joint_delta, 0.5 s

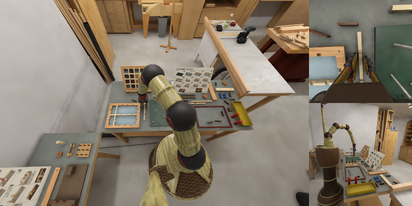R joints -17 39 38 80 0 23 29, 582 169 881, 0 0 -100, -20 -98 0, 21. Torso joints 410. Base. Camera 45 180 1884, 48 -11 -87, -22 -98 0

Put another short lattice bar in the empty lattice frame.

R499500500500499501496479 B500500500
